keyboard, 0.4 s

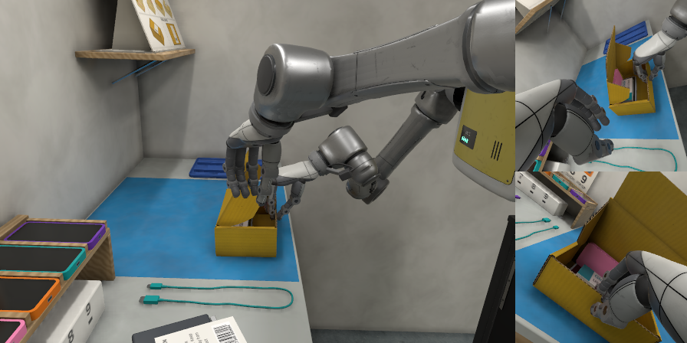R 59 404 812, -24 97 0, -97 -24 -4, 0, tips 17 43 134, 26 57 135, 7 56 135, -11 56 131. L 5 250 580, 0 100 1, 49 1 -87, 22, tips 15 -32 134, 25 -69 135, 7 -70 135, -11 -71 132. Base. Camera 1316, 1 34 94, 100 -3 0

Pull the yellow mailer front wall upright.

R> d1 f4 j1 L> x1
